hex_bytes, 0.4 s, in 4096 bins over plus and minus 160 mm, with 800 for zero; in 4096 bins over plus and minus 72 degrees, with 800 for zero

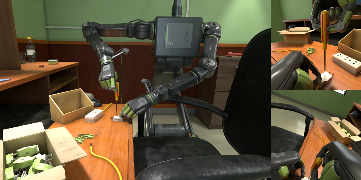R -81 201 750, 32 95 -5, -9 -3 -100, 6, tips 16 29 107, 19 56 108, 7 45 64, -10 43 56, -22 41 51. L -58 314 749, -67 73 12, 48 31 82, 0, tips 18 -38 120, 19 -49 124, 6 -45 63, -10 -43 56, -22 -42 51. Camera 342, 0 24 97, 100 -1 0

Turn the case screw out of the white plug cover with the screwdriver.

7DA7DF7F27227DEAABFFF80080080080180F8068008008008017FF810800800800800800800800800800FFF800800800800800800800800800800800800800800800
